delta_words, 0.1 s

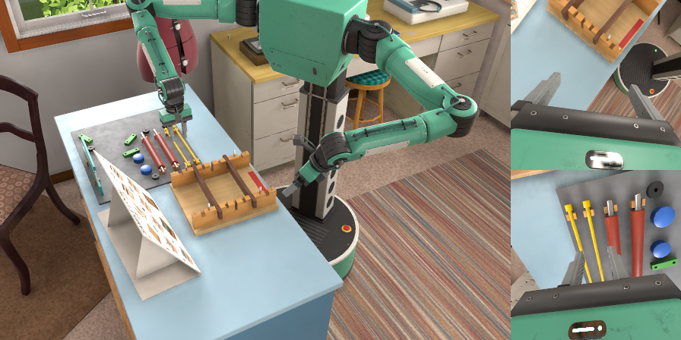R -285 1151 1542, 1 100 0, -90 1 -44, 38. L 130 1030 1154, -43 85 31, 57 -1 82, 110. Base. Camera 1267, 0 65 76, 100 0 0

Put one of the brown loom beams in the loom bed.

R left 39 down 4 away 32 tipaway 0 L right 0
